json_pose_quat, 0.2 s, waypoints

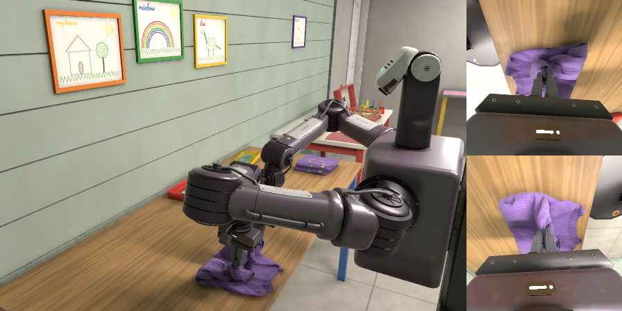R 459 -46 870, 15 15 -98, -99 0 -15, 5. L 453 77 871, 15 -15 -98, 99 0 15, 7. Base. Camera -22 885 1486, 49 -81 -31, -86 -52 0
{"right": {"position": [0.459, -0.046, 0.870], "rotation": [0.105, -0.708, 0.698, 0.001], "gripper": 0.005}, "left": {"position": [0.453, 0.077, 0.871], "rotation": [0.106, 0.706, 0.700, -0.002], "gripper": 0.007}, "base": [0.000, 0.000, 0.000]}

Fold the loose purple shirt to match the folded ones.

{"right": {"position": [0.471, -0.047, 0.892], "rotation": [0.129, -0.708, 0.693, -0.027], "gripper": 0.000}, "left": {"position": [0.466, 0.076, 0.893], "rotation": [0.130, 0.706, 0.695, 0.028], "gripper": 0.006}}
